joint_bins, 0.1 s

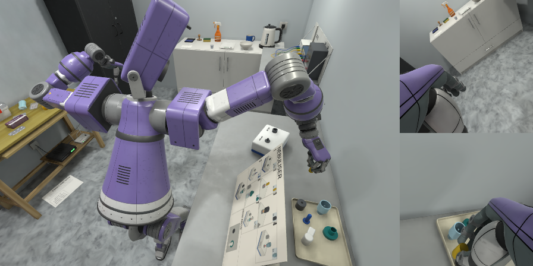R joints 24 129 -55 103 -85 60 -43, 176 -649 172, 0 -1 -100, -76 -65 1, 9, tips 15 35 124, 24 60 126, 5 57 125, -10 43 56. L joints 42 86 6 120 79 -80 30, 441 372 307, 0 0 -100, -100 0 0, 96, tips 15 12 123, 21 -106 124, 4 -106 125, -13 -107 122. Torso joints 437. Base. Camera -438 -383 814, 71 24 -66, 29 -96 -4

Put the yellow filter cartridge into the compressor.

120 127 145 129 125 134 130 0 128 128 128 128 128 128 128 128 128 128 128 128 128 128 128 128 128 128 128 255 128 128 128 128 128 128 128 128 128 128 128 128 128 128 128 128
